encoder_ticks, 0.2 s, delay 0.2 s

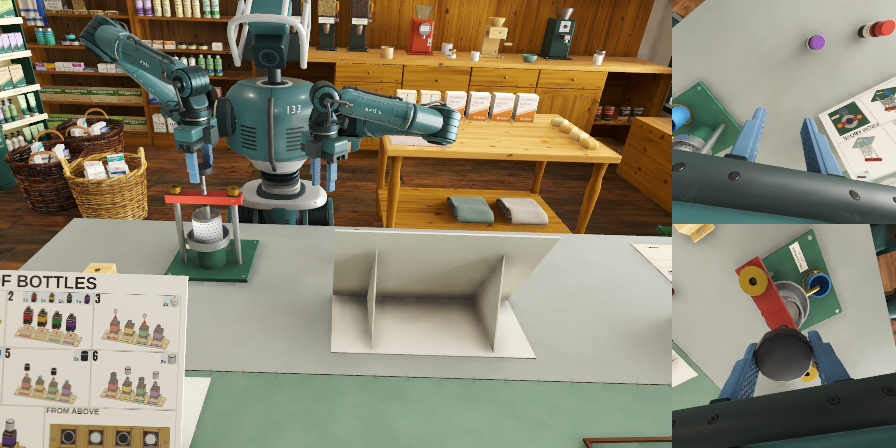R joints 149 32 -128 113 135 -76 164, 370 -137 262, 0 0 -100, -96 27 0, 52. L joints 104 44 -77 121 110 -104 -144, 348 148 233, 0 0 -100, 70 71 0, 40. Torso joints 389. Base. Camera 1395 162 688, -88 2 -47, 0 100 3
3739,2413,596,3330,3581,1186,3910,52,3226,2548,1169,3420,3300,868,406,40,389,0,0,2048

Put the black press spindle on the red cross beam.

3702,2431,639,3327,3552,1159,3738,64,3226,2547,1168,3420,3299,868,407,40,389,0,0,2048
